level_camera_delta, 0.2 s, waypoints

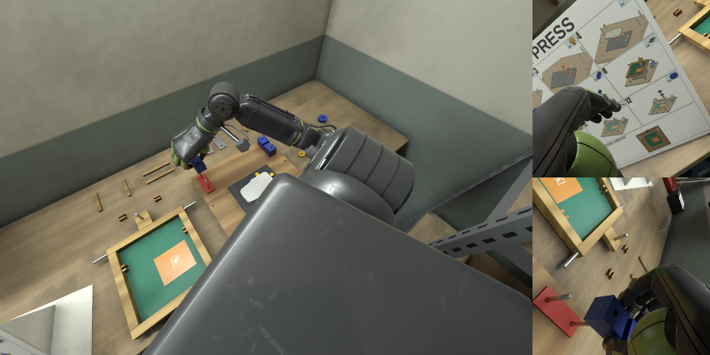R -211 464 356, -25 93 28, -75 0 -66, 26, tips 15 26 124, 21 67 125, 4 67 125, -12 66 121, -28 64 109. L -454 414 -202, 1 100 0, 54 0 -84, 96, tips 15 12 123, 21 -106 124, 4 -106 125, -13 -107 122, -28 -104 102. Base. Head -57 57. Camera 1383, 0 84 54, 100 0 0

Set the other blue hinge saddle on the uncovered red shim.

R514509477500507500485t500513497i500491498m500497499r501499500l500500500 L500500500 E500499
